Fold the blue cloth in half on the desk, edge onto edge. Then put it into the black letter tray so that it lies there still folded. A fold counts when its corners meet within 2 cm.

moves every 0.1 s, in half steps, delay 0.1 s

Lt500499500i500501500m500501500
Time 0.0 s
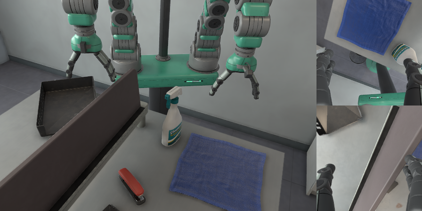C538 R447614443500600500600500498126t500425646i512574647m488574647e450529504 L569625439500600500400500502126t500575645i512426647m488426647e569537499

R510494503500502500500t500506500i500494500m500494500 L504506501500502500500t500494500i500506500m500506500
R526484508500506500500t500512500i500489500m500489500 L511514501500508500500t500488500i500512500m500512500
R549472515500514500500i500489500m500489500 L520522502500514500500t500488500i500512500m500512500
R571464522500520500500t500510499i500490499m500490499 L528530501500520500500t500490500i500511500m500511500
R588464527500526500500t500507500i500489500m500489500 L534536499500526500500t500493500i500511500m500511500
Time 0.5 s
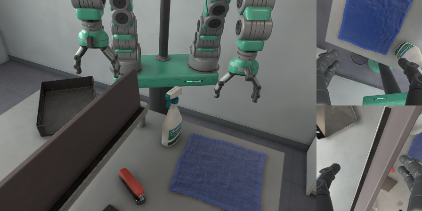C538 R457609446500600500599500489107t500437646i512561647m488561647e457526508 L573630439500600500401500512105t500562646i512439647m488439647e572539499

R596468528502530499500t500506500i500489500m500489500 L535540498500530500500t500495500i500511500m500511500
R601478529501534497500t500505500i500488500m500488500 L536540500500532500500t500495500i500511500m500511500
R605488529499536498500t500506500i500489500m500489500 L537540502500534500500t500494500i500511500m500511500
R604502532500538500500t500507500i500489500m500489500 L537540502500538500500t500493500i500511500m500511500
R599514530502538499500t500508500i500488500m500488500 L534540501498538501500t500492500i500511500m500511500
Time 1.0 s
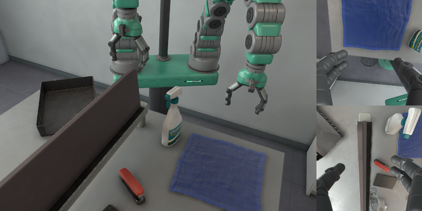C538 R484605454499600500591501458081t500446646i512545647m488545647e476523516 L583641439500600501409500542081t500553646i512455647m488455647e580544496

R594524527501538497500t500509500i500488500m500488500 L534538499498538501500t500491500i500512500m500512500
R591528524499536498500t500509500i500488500m500488500 L534536499499538498500t500491500i500512500m500512500
R588534523499538498500t500509500i500490500m500490500 L532536500499538498500t500491500i500510500m500510500
R586538521499538498500t500509500i500495500m500495500 L532536500498538501500t500492500i500505500m500505500
R582544523501538497500t500510500i500496500m500496500 L532536500498538501500t500490500i500504500m500504500
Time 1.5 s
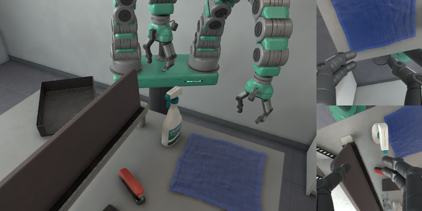C538 R508613460499600499571500430053t500459646i512530647m488530647e494527520 L591651439500600500429500571054t500541646i512470647m488470647e588549494

R579548521501538497500t500512500 L530536500500538500500t500488500
R574552517499538498500t500504499i500495499m500495499 L530536502502536499500t500496499i500505499m500505499
R572554513499538498500t500512497i500489497m500489497 L530538502500538500500t500488497i500511497m500511497
R567560511500538500500t500502500i500499500m500499500e561542505 L530538500500538500500t500498500i500501500m500501500
R565566510500536500500i500503501m500503501e559546501 L530536500500538500500t500498500i500497500m500497500
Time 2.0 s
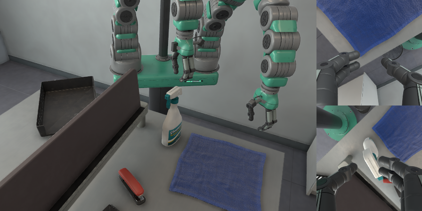C538 R528627465499600500542500409032t500473644i512522645m488522645e511537522 L600661439499600500458499591032t500527644i512478645m488478645e596556491

R560572507499538498500t500498501e552546497 L530536500499538498500i500494501m500494501
R554576505499538498500 L530538500497538499500
R547584501499538498500 L528540501498536501500
R542592500499538498500 L528540501500536500500
R537596496499538498500 L527544499500538500500
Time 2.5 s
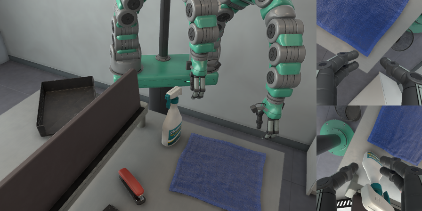C538 R542649466500600500508500400040t500471645i512528647m488528647e524550519 L608671439500600500492500600040t500529645i512472646m488472646e603563489

R530600496499536498500 L525548500500538500500
R524606496499536498500 L522552501499536498500
R520608495500534500500 L515552501499534498500
R515604495497530499500 L511552501500532500500
R511602496497528499500 L508550499498528501500
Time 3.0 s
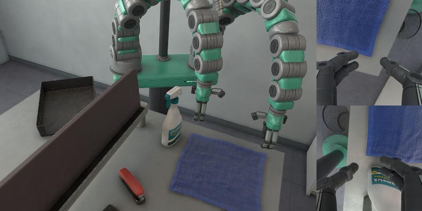C538 R549677465500600501476501403040t500471645i512528647m488528647e534568511 L613685439500600501524499597040t500529645i512472646m488472646e608573486

R508588497497522499500 L506542498498522501500
R502570499500516500500 L502532499500516500500
R497542499500510500500 L500522500500510500500
R497516499
hold
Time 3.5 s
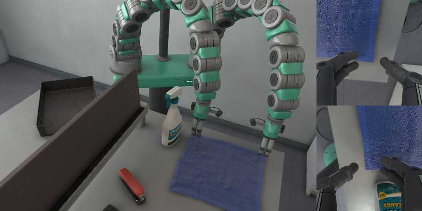C538 R550692464500600501463500407040t500471645i512528647m488528647e537578506 L613692439500600500537500593040t500529645i512472646m488472646e609578484

hold
R501500502 L501502502
R499512503 L499512503
R498524505 L495524504
R498530505 L495530504
R499528503e506520500 L497528503
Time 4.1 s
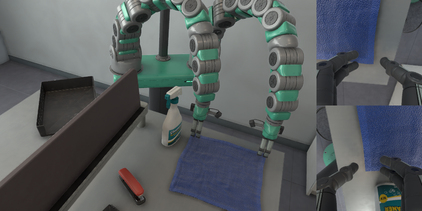C538 R549696465500600501463500407040t500471645i512528647m488528647e538580506 L613696440500600500537500593040t500529645i512472646m488472646e609581483

R500524500 L499524503
R500518500 L499518503
R501510502 L498510501
hold
L501506502502500499500i500499501m500499501
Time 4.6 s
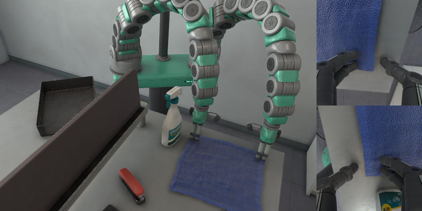C538 R549700465500600500463500407040t500471645i512528647m488528647e539582506 L612700440500600499537501593039t500529645i512473646m488473646e610583482

hold
Li500498502m500498502
Rt500502500i500497500m500498500 Lt500498500i500501501m500501501
R500504500t500505500i500495500m500495500 L499506503t500496500i500504501m500503501
L499504503t500496500m500504500
R501504502t500505500i500495500m500495500 Lt500496500i500505500
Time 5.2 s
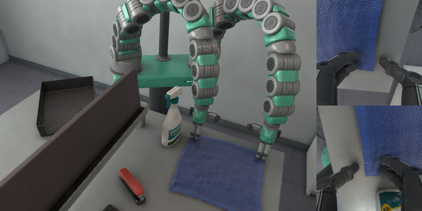C538 R549700465500600500463499407033t500474645i512525646m488525646e539582506 L612700440500600499537501593034t500526645i512475647m488475646e610582482

Rt500505500i500495500m500496500 Lt500496500i500505500m500504500
Rm500496500 Lt500496500i500505500m500504500
Rt500505500i500496500m500496500 Lt500496500i500504500
Rt500504500i500496500m500496500 Lt500496500i500504500m500503500
Rt500505500i500496500 Lt500496501i500504501m500503501
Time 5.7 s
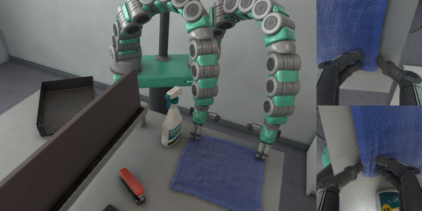C538 R549700465500600500463500407021t500481645i512519646m488519646e539582506 L612700440500600499537501593023t500521645i512481646m488480646e609582482

R500502500t500505500i500496501m500497501 Lt500496501m500503501
Rm500497501 Lt500495500i500504501m500503501
R503502501t500505500i500496500m500497500 Lt500494499i500505500m500504500
Rt500505500i500495500m500496500 L497506503t500494499i500505500m500504500
Ri500495500m500496500 Lt500495500i500505500m500504500
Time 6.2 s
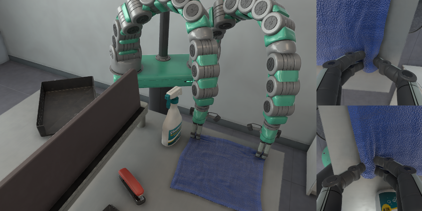C538 R549700465500600500463500407010t500487645i512514646m488515646e539582506 L612700440500600499537501593011t500514645i512487646m488485646e609582482

Rt500505500i500496500 L498504505t500496500i500504500m500504500
R502504499t500505500i500495500m500496500 Lt500495500i500504500m500503501
R503500501500500500500t500506499i500495500m500496500 L499502504t500495500i500504500m500503501
R504486511t500507499m500496500 L504486511t500495500i500504501m500503501
R507468521t500501499i500495500m500496500 L507468521t500494499i500505500m500504500
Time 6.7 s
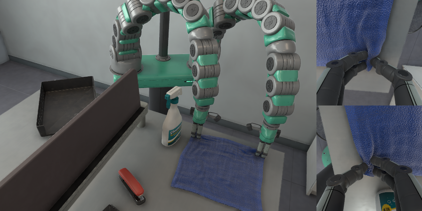C538 R550699466500600500463500407001t500492646i512509647m488511647e539582507 L612699441500600500537500593002t500509646i512491647m488489647e609581483

R512450530i500494499m500495500 L511452532t500493500i500506500m500506500
R515442537i500494499 L514444540t500493499i500507499
R519440542i500494499m500495500 L519440542t500498499i500508499m500506500
R517442545i500494499m500494499 L519438542i500504498m500508499
R516442545m500494499 L517440545m500508499e520458559
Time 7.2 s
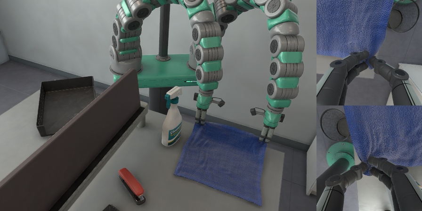C538 R554684476500600500463500407000t500488646i512505647m488507647e540572521 L616684451500600500537500593000t500509648i512493649m488493648e613569495

R515440537i500495499m500493499 L515440537t500484493i500511494m500509495
R503444508t500508496i500494497m500495497 L504446507t500474487i500519491m500516491
R489454474t500519491i500487493m500487493 L491454474t500467480i500525486m500522486
R479470446t500528484i500480488m500480488 L477472446m500522487
R475488433t500530483i500478488m500478488 L473490433i500525487
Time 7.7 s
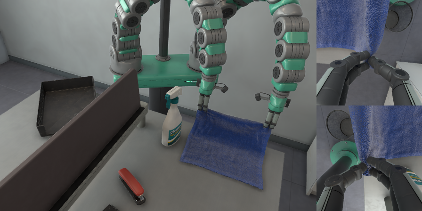C538 R554671475500600500463500407000t500489646i512503647m488505647e536564523 L616671450500600500537500593000t500507647i512493648m488495647e612562500

R471502428m500479488 L471502428
R472508429 L472508429
R472516431 L472514431
R473524433 L475522433
R474534437 L476534436
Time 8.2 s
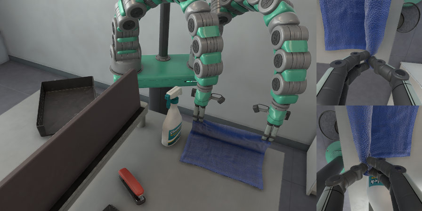C538 R546674456499600500463500407000t500490646i512502647m488505647e530567505 L608674431500600501537499593000t500507647i512493648m488495647e602569483

R479540444 L479540444
R483540457 L481542458
R487532468 L486532467
R492518482 L494518481
hold
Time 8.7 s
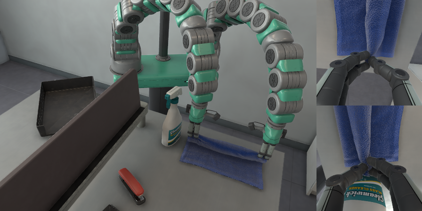C538 R542682445500600501463500407000t500490646i512502647m488505647e527574493 L604682420500600501537500593000t500507647i512493648m488495647e596578473

hold
hold
hold
R499502498 L499502498
R497512491 L495510485
R493522479 L488522472
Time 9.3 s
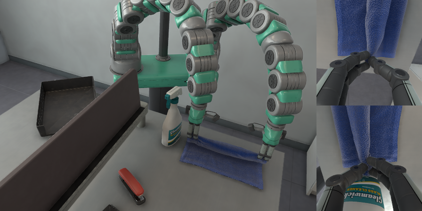C538 R542683445500600500463500407000t500490646i512502647m488505647e527574492 L604683420500600500537500593000t500507647i512493648m488495647e596579472

R488530472 L484530465
R487534468 L483534462
R485534469 L484538459
R488536470 L483538462
R490536476 L488536470
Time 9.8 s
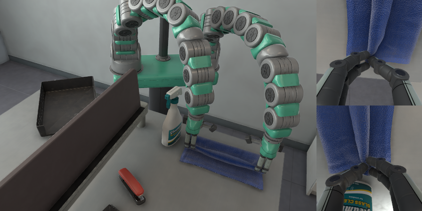C538 R538691437500600500463500407000t500490646i512502647m488505647e524581482 L600691410500600500537500593000t500507647i512493648m488495647e589590462

R494532483 L492534477
R497518491 L494520487
hold
hold
hold
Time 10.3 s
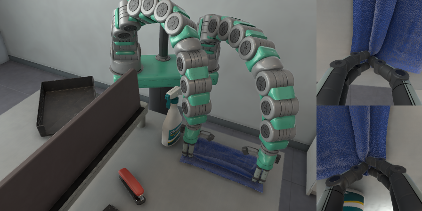C538 R537697434500600500463500407000t500490646i512502647m488505647e523585479 L598697406500600500537500593000t500507647i512493648m488495647e587595459

Rt500525486i500483490m500483490 Lt500474484i500521489m500518490
Rt500508494i500500497m500498497 Lt500492493i500505495m500502496
Rt500489499i500519500m500517500 Lt500514498i500486498m500484499
R500502500t500481500i500520500m500521500 Lt500522499i500480499m500480500
Rt500478501i500526501m500524501 Lt500525500i500477500m500476500
Rt500487501i500516501m500514501 Lt500515501i500486501m500486501
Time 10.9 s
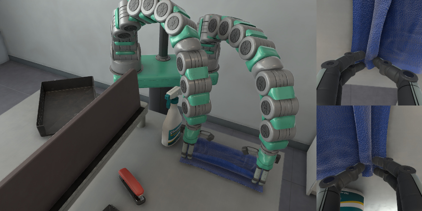C538 R537697434500600500463500407029t500475645i512521646m488523646e523585479 L598697406500600500537500593030t500524645i512477646m488478646e587595459

Rt500496500i500508500m500506500 Lt500505500i500494500m500494500
Li500499500
Li500501500
hold
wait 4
R497500491 L497500492
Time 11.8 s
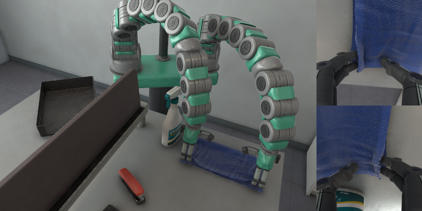C538 R537697434500600500463500407041t500471645i512528646m488528646e523585479 L598697406500600500537500593041t500530645i512472646m488472647e587595459

R492500475 L492500475
R486488467 L486488467
R485466467 L488466464
R494450487 L493448486
R511444520 L506442519
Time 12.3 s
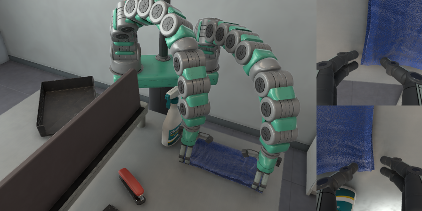C538 R535691428500600500463500407041t500471645i512528646m488528646e518582475 L595691400500600500537500593041t500530645i512472646m488472647e583595456

R525452548 L519450550
R533466567e537472572 L524468570
R535482577 L525482578
R533490578 L526490582
R534494575 L527494579
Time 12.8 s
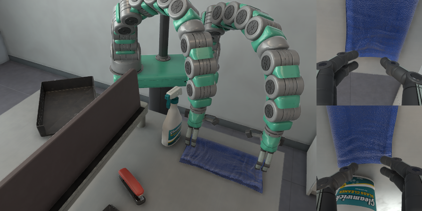C538 R543682445500600499463500407041t500471645i512528646m488528646e528574493 L601683418500600499537500593041t500530645i512472646m488472647e594579471

R531504572 L527500573
R527506560 L523506562
R520504546 L518506547
R510504530 L512504528
L506502513
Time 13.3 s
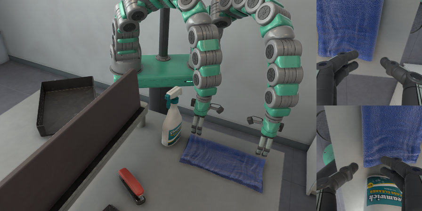C538 R549684459500600500463500407041t500471645i512528646m488528646e534573506 L607684432500600500537500593041t500530645i512472646m488472647e602574481

hold
hold
hold
R503516503500504500500 L499516503500504500500
R507532508500508500500 L498534507500508500500e508522499
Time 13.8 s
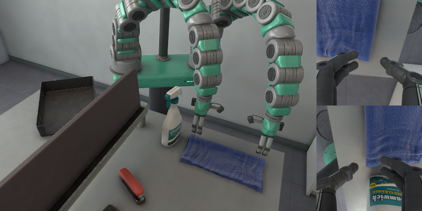C538 R549685460500600500462500407041t500471645i512528646m488528646e535574506 L607685433500600500538500593041t500530645i512472646m488472647e603574481

R508544510500508500500 L497544510500508500500e509530497
R507546508499508498500 L497548510500508500500
R506544506499506498500 L498544507500506500500
R503538503500504500500 L499538504500504500500
R499532503 L499528503
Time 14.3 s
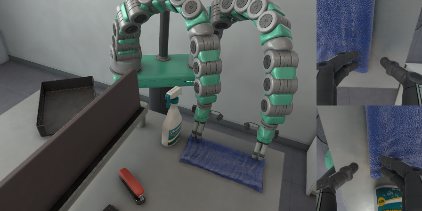C538 R551696462500600500457500410041t500471645i512528646m488528646e538581504 L607696435500600500543500590041t500530645i512472646m488472647e604582479

R498522501 L498522501
R500512500 L500512500
L500504500
Rm500499500
Ri500499501m500499501 Li500499501
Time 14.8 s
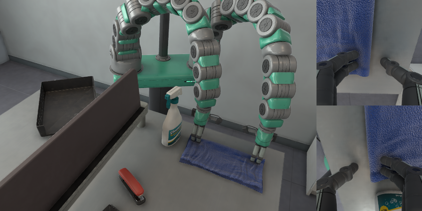C538 R551699462500600500456500410040t500471645i512528646m488528646e539583503 L606699435500600500544500590040t500530645i512473646m488472646e604584479

Rt500502500i500498500m500498500 Lt500498500i500502500m500502500
R499502496t500505500i500496500m500496500 L499504498t500496500i500504500m500504500
R496504493i500495500m500495500 L499504496t500496500
R495504491t500505500 L499504496t500496500i500504500m500504500
R496504493t500505500i500496500m500496500 L499504496t500496500i500504500m500504500
R496502493t500505500i500496500m500496500 Lt500496500m500504500
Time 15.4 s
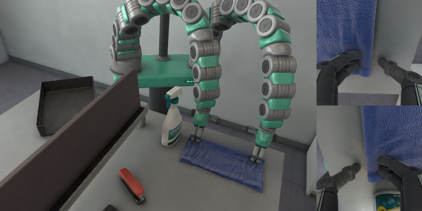C538 R550699461500600500456500410028t500477645i512522646m488522646e538583502 L606699434500600500544500590031t500524645i512477646m488476646e604584478

R497502492t500505500i500497501m500497501 L497504499t500496501i500504501m500504501
R497504492t500505500i500497501m500497501 L497504497t500496501m500504501
R498502494t500504500i500497501m500497501 Lt500495500i500504500
R498502494t500504500i500497501m500497501 L497504499t500494499i500504500m500504500
R497502492t500504500i500497501m500497501 L497504499t500494499i500504500m500505500
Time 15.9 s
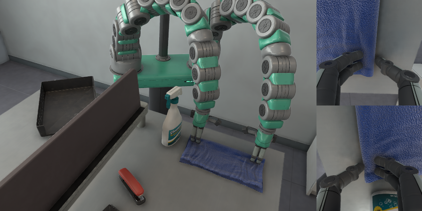C538 R549699459500600500456500410015t500484645i512516646m488516646e537583501 L606699433500600500544500590019t500518646i512482646m488481646e603584478

R499502492t500504500i500497501m500496501 L497504499t500495500i500504500
R500502494t500505500i500497501m500496501 L497504499t500496500i500504500m500504500
Rt500505500i500497501m500496501 Lt500496500i500504500m500504500
Rt500505500i500496500m500496500 L498504501t500495500i500504500m500504500
Rt500506500i500495500m500495500 L499504503m500504500
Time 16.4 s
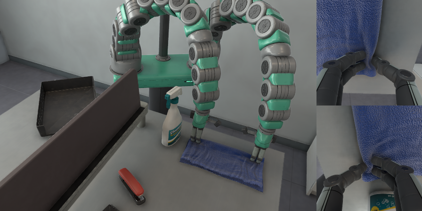C538 R549699458500600500456500410006t500487646i512511647m488511647e537583500 L605699433500600500544500590007t500511645i512487646m488487646e603584477

R502502499t500502499i500495500m500494500 L499502503t500496500i500504500m500504500
R501490497i500495500m500499500 L498488501t500495500m500504501
R501474497i500494499m500499499 L498472501t500495500i500504501
R501454497i500494499 L499454498t500494500i500504500m500505500
R501438497i500494500 L499442498t500493499i500505500m500507499
